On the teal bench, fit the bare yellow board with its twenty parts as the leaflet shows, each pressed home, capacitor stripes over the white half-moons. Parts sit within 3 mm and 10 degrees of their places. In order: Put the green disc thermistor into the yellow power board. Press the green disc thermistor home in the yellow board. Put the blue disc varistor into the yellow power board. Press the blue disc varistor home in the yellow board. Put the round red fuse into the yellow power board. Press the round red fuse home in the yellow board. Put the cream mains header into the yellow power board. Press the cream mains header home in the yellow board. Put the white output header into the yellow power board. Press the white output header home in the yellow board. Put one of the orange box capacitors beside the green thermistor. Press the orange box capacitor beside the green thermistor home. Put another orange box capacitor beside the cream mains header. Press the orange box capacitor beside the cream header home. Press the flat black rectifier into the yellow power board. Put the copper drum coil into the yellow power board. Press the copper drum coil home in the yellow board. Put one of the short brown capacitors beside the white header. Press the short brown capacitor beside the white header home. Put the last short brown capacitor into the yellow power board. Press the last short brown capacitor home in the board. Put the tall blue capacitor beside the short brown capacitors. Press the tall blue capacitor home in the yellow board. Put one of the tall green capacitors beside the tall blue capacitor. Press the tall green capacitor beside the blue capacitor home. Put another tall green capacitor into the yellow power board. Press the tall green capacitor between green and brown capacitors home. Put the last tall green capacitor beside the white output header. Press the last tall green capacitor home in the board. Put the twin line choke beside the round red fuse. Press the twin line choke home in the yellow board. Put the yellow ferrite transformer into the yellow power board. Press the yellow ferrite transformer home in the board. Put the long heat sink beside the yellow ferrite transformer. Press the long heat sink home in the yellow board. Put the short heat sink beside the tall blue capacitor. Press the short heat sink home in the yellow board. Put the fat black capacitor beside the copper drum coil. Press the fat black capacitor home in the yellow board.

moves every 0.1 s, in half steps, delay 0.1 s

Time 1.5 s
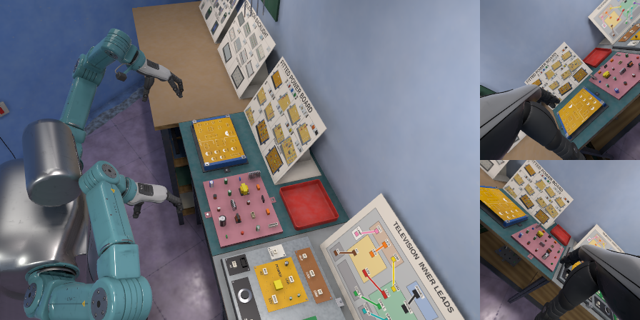C550 R451715379500600500597500524096t515488623i521606624m504606625e451676304 L445694477500600500403500476096t515512623i521394624m504394625e377692506

hold
B503497500
B512490501
B524481503
B535472504
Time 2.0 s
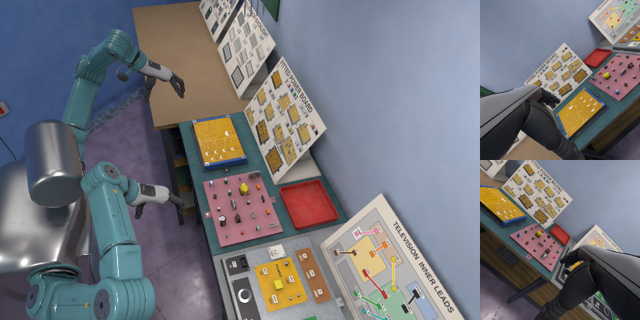C550 R455715378500600500597500525096t515488623i521606624m504606625e453675303 L448694476500600500403500475096t515512623i521394624m504394625e379692505

B542466505
B545464505
B544465505
B539468505
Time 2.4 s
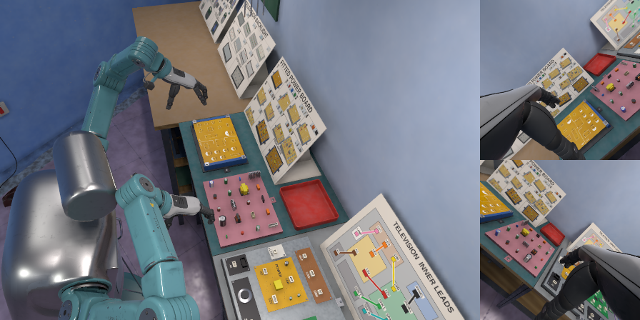C550 R477715369500600500597500526096t515488623i521606624m504606625e474676295 L468694467500600500403500474096t515512623i521394624m504394625e397692497

B531474504
B521483503
B510492501
hold
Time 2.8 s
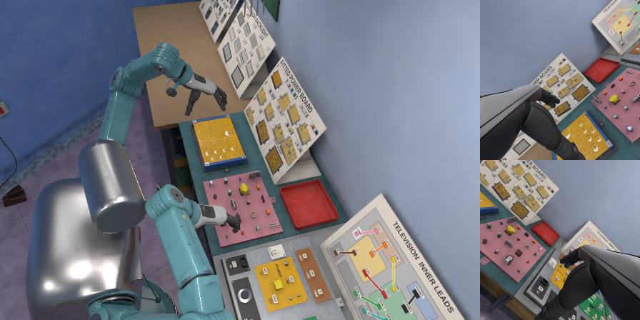C550 R492715363500600500596500527096t515488623i521606624m504606625e492676289 L482694462500600500404500473096t515512623i521394624m504394625e413692489

hold
hold
hold
hold
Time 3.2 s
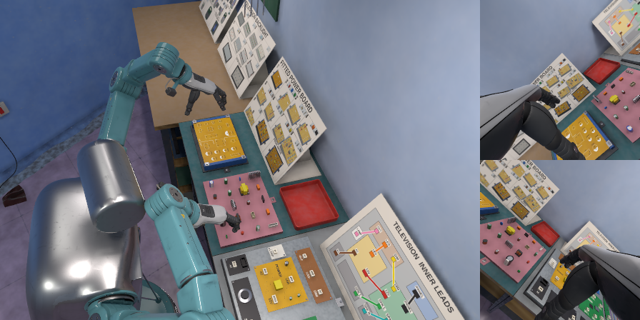C550 R491715364500600500596500527096t515488623i521606624m504606625e492676288 L481694462500600500404500473096t515512623i521394624m504394625e413692489

hold
hold
R498490499e509504506 L498490499e514504502
R496474498e516504513 L496474498501500498500e530502501
R496458500501500498500e516496515 L496458498e538492498
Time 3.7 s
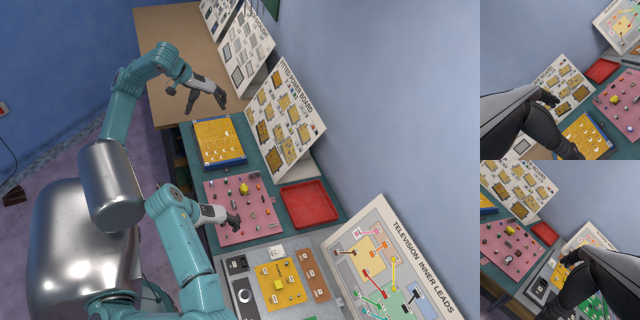C550 R491714364500600500596500527096t515488623i521606624m504606625e493676289 L481692462500600500404500473096t515512623i521394624m504394625e414692489

R497450501e511490515 L496450498e538482492
R500450500e509490515 L498450499e537480489
R503460499e509492515 L504460502e522474489
R504474502499500502500e510496513 L506474502499500502500e502472494
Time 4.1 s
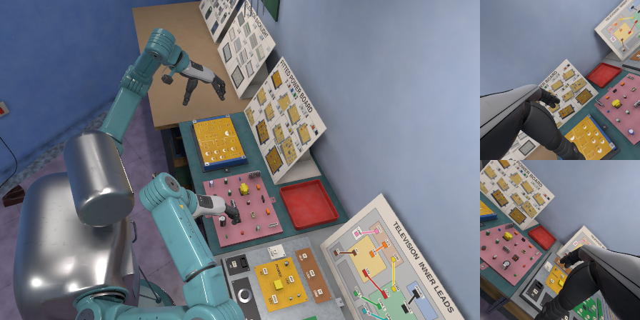C550 R491703363501600500596499527096t515488623i521606624m504606625e496674292 L481682462501600500404501473096t515512623i521394624m504394625e422689488

R504490502e512510513 L506490502
L504502502
hold
R500498500
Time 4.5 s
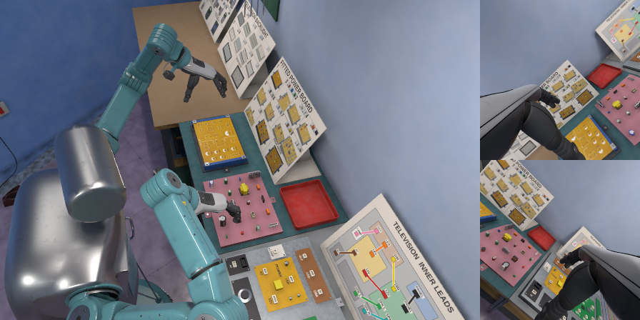C550 R491702364500600500596500527096t515488623i521606624m504606625e498675294 L482681462500600500404500473096t515512623i521394624m504394625e422686487

hold
hold
Lm500502500
Li498500500m500519499
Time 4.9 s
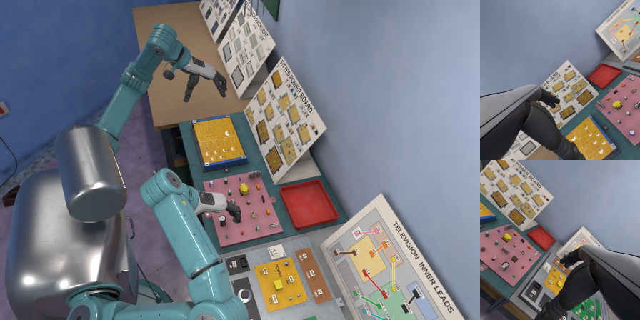C550 R491701364500600500596500527096t515488623i521606624m504606625e498675294 L482680462500600500404500473096t515512623i521394624m504394625e422686487

Li496500500m500544485
Li495500500m501555462
Lm502542456
Li498500500m502518468
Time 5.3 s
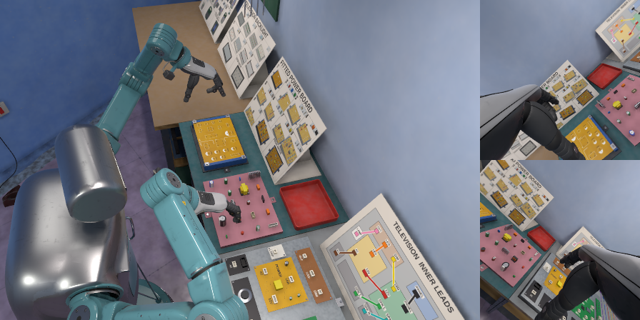C550 R491701364500600500596500527096t515488623i521606624m504606625e498675294 L482680462500600500404500473076t515512623i517395624m505447600e422686487

Lm501504487
Lm500501494
Li500501500m500500495
R502500494 L502512496t500494501i500506501
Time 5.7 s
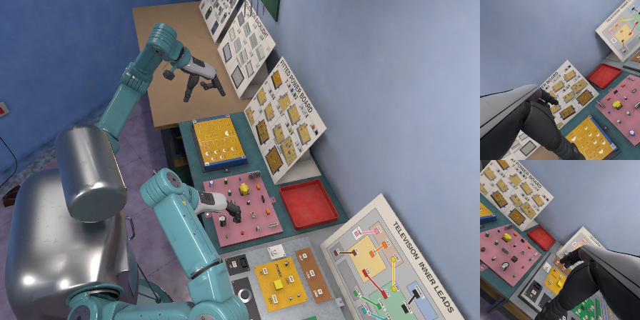C550 R491701364500600500596500527096t515488623i521606624m504606625e498675294 L482680462500600500404500473072t515512623i516395624m506456577e422686487

R505500483e495498476 L505532493500502500500t500489501i499511501m500500498e481508510
R511500461e486492449 L507560488502506501500t500488501i499515501e464514514
R515500441e474490420 L509584482500508500500t500487500i500514500e459526520
R521498422e461492395 L514606477500510500500t500488500i500513500e466542521
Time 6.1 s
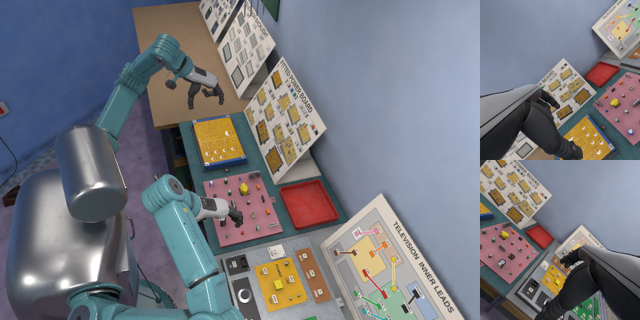C550 R493701358500600500596500527096t515488623i521606624m504606625e496675289 L483689460500600501403500475053t515501624i515409625m506456574e419688489

R527500407e446498383 L515618478500510500500t500487500i500512500e472548517
R528500399e445516385 L516620476498510499500t500487500i500513500
R526500398e451536398 L514620476498510499500t500488500i500512500
R526500405 L514618476500510500500t500490500i500512500
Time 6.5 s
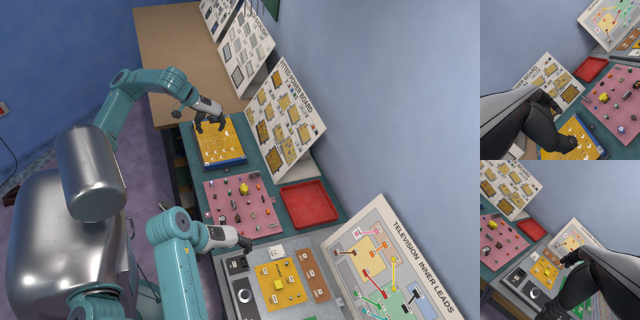C550 R498701339500600500596500527096t515488623i521606624m504606625e487675266 L486714455500600500402500482030t515485624i515425625m506456574e412697493

R525500417 L515614478500510500500t500491500i500507500
R517500436 L512598481498508499500t500491500i500505500
R511500457 L509578484500506500500t500498499i500504499
R505498476 L506550490500504500500t501489497i502515496m500500498
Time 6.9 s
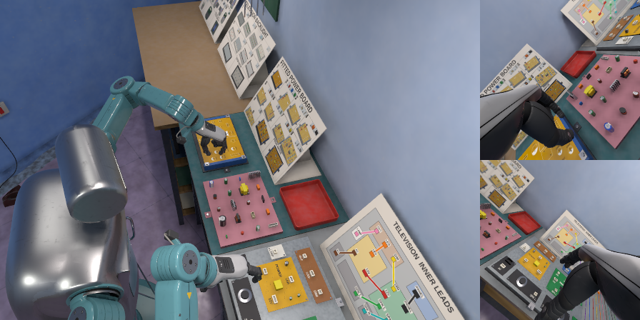C550 R503701323500600500596500527096t515488623i521606624m504606625e479684250 L489736451500600500401500489014t515474624i515434625m506456574e410706494

R504500491 Lt500497500i500502500m500500501
Lt500494499i500504499m501500500
Lt501485496i502512496m500500498
Lt499503501i499497501m500500501
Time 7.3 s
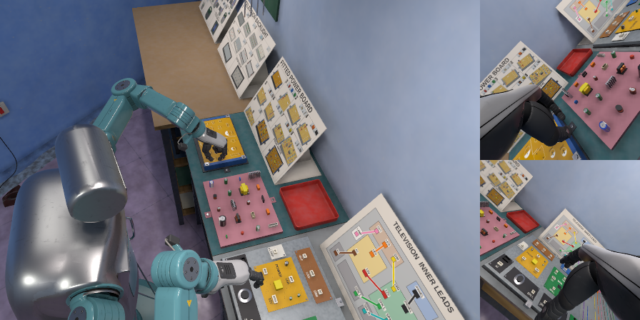C550 R503701321500600500596500527096t515488623i521606624m504606625e477686248 L489741450500600500401500490005t516468623i516441624m507456574e410708494

L500500494t500497500i500502500m500500499
L504500474500498500500t499508503i498489503m500500502
L509500445501494498500
L515500411499490497500
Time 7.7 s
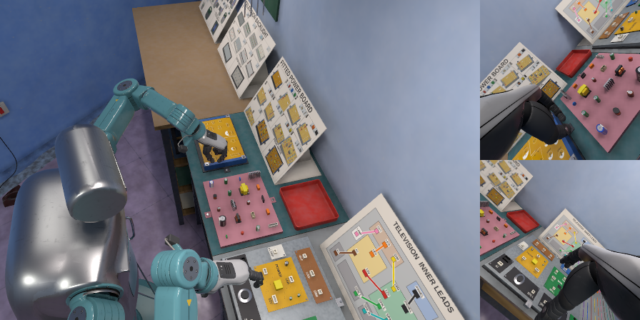C550 R503701321500600500596500527096t515488623i521606624m504606625e477686248 L490741446500600500401500489004t515467624i516441624m506456574e412708493

L519500385500488496500
L520500370502486496500t500501500
L521502364502486494500
L522504362500486494500e633486396
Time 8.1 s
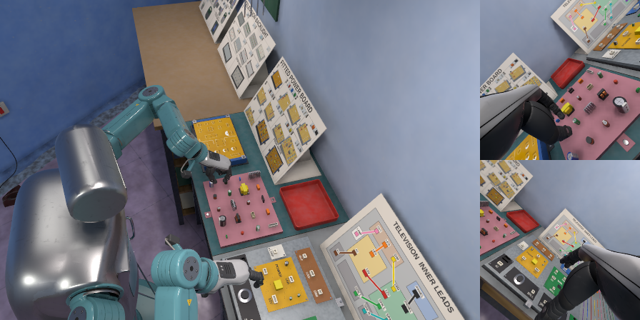C550 R503701321500600500596500527096t515488623i521606624m504606625e477686249 L494741422503600501402503480008t515470624i515437625m506456574e435707485

L522508362500486496500e614456384
L520518370500486496500e591442382
L516530386502488496500e568446385
L511542420502492496500e544478419
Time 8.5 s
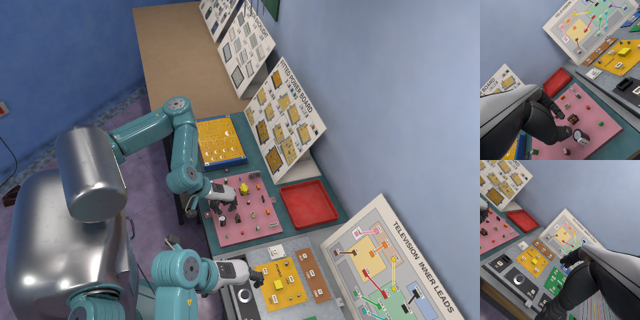C550 R503701321500600500596500527096t515488623i521606624m504606625e477686249 L499744394506600502405507470009t515470624i515437625m506456574e460700461

L507544455499496497500e524506451
L503530482
hold
hold
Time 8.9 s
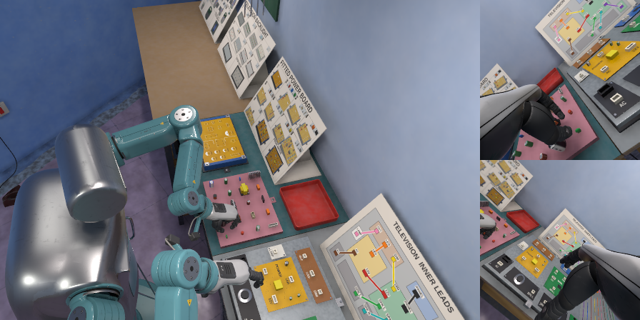C550 R503701321500600500596500527096t515488623i521606624m504606625e477686248 L501751386507600503406508467009t515470624i515437625m506456574e467698449

hold
hold
L501520498
L499540497
L499544497
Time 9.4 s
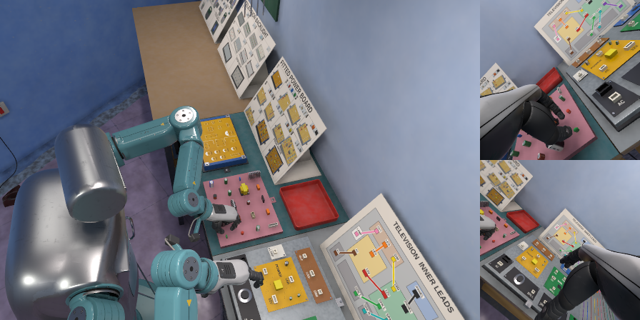C550 R503701321500600500596500527096t515488623i521606624m504606625e477686248 L501753385507600502406508467009t515470624i515437625m506456574e467699449

L501536498
L500528500
L500520500
L500514500
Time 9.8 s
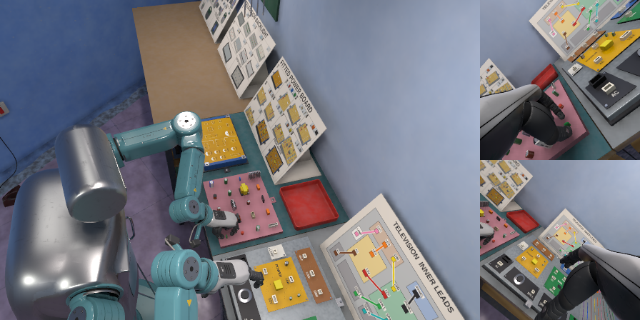C550 R503701321500600500596500527096t515488623i521606624m504606625e477686248 L501761385507600502406508467009t515470624i515437625m506456574e468704448

L500512500
hold
hold
hold
L499506502t501501500
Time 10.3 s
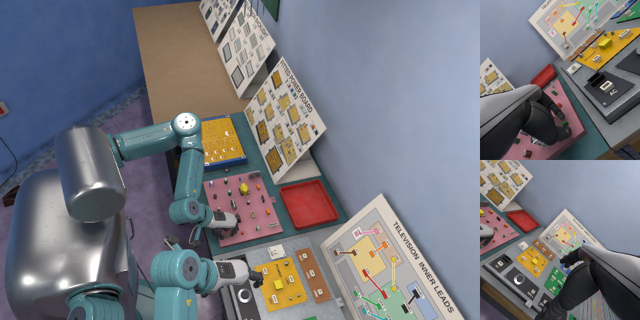C550 R503701321500600500596500527096t515488623i521606624m504606625e477686248 L501761385508600502406508467008t514469624i515437625m506456574e468705448

L499502502t501498500i500502500
Lt500496500i500504500
L500502500
Lt500496500i500504500
Lt500496500i500504500
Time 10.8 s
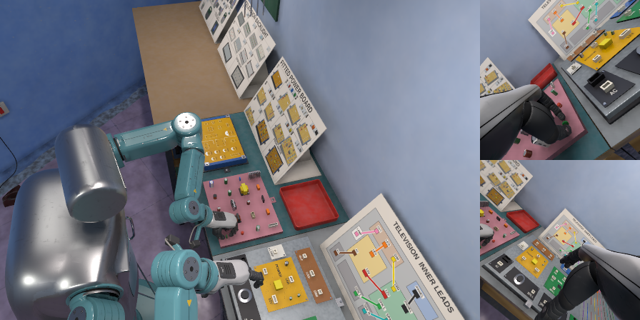C550 R503701321500600500596500527096t515488623i521606624m504606625e477686248 L500761385507600502406508467004t515467624i516440625m506456574e468705448

Li500504500
Lt500496500i500505500
Lt500496500i500505500
Lt500496500i501505500
